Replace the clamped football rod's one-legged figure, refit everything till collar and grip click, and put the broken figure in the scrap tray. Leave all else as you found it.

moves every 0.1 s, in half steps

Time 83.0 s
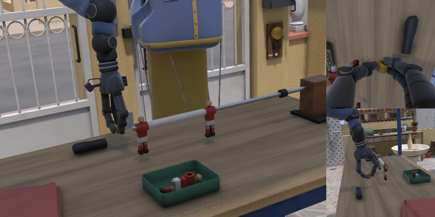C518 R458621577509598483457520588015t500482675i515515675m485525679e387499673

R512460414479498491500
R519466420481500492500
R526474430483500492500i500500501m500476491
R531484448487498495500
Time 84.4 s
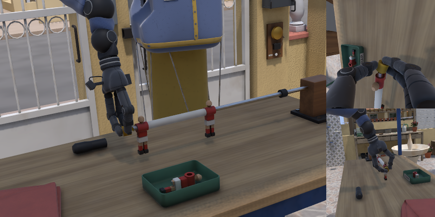C518 R466614554517593466457538582014t500482675i515513676m485525679e392502670

R479496548507494504500
R467496570511490507500e473484518
R464502586514488509500e470482522
R471512592514486509500e476490517
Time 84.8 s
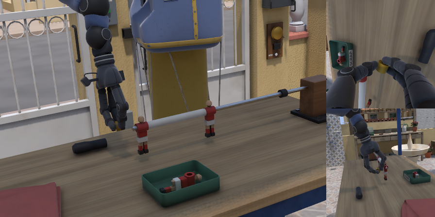C518 R459614568515595474450530581014t500482675i515513676m485525679e385498675

R480526594516484510500
R491540592516484510500
R500550588518486512500
R505552577518486512500
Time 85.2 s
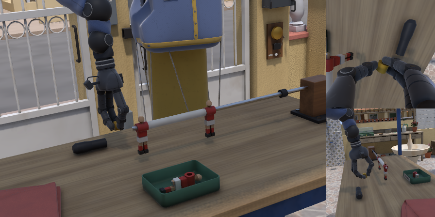C518 R456622586511598484441519578014t500482675i515513676m485525679e382498677

R507552565516486510500
R504554546513490507500e525518481
R502550525509492506500t500514495i500501500m500474489
R504536511505494503500
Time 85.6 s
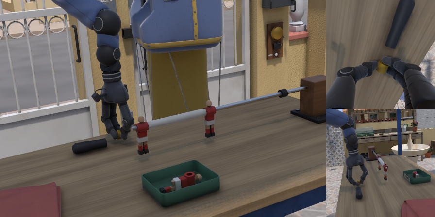C518 R457634598505600495433507574014t500482675i515513676m485525678e386501674

R503522505503496503500
hold
R501498502
Ri500494497m500477491
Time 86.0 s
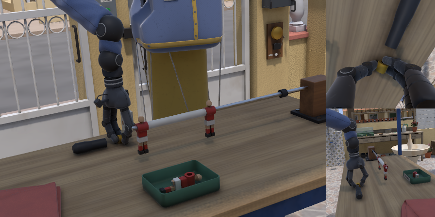C518 R457639599503600498431504572015t500481676i515514676m485524678e388503672

hold
hold
R501500502i500499500
R501504502
